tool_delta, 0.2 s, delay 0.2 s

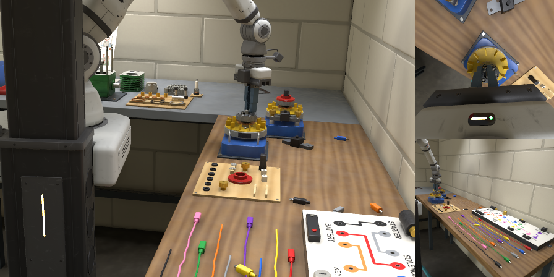R 140 358 1550, 0 100 0, 60 0 -80, 11. Base. Camera 473, 1 28 96, 100 -4 0

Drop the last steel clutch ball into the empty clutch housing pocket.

R499500501500500500498 B500500500
